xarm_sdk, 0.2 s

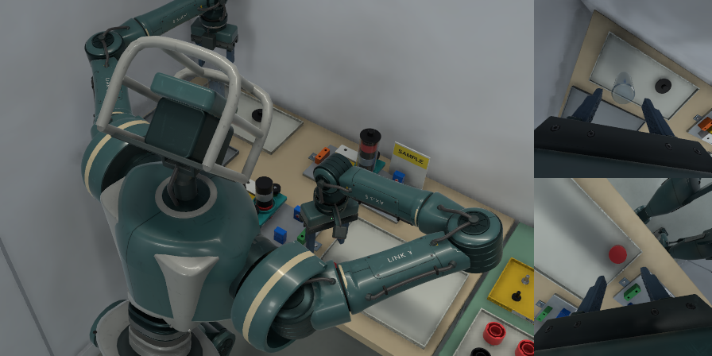R 311 -86 93, -1 -1 -100, -92 39 0, 60. L 504 482 153, 0 2 -100, 43 -90 -2, 70. Base. Camera -390 -606 1192, 49 49 -72, 71 -70 1
right.set_servo_cartesian([310.7, -86.0, 93.0, 179.8, -0.5, -113.0])
right.set_gripper_position(466)
left.set_servo_cartesian([504.0, 481.7, 153.5, -179.1, -0.3, 25.2])
left.set_gripper_position(539)
base.move(0.0, 0.0, 0.0)

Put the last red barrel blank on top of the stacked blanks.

right.set_servo_cartesian([310.3, -109.3, 70.0, 180.1, -0.8, -115.0])
left.set_servo_cartesian([504.0, 481.9, 153.2, -179.1, -0.3, 25.2])
base.move(0.0, -0.1, 0.0)
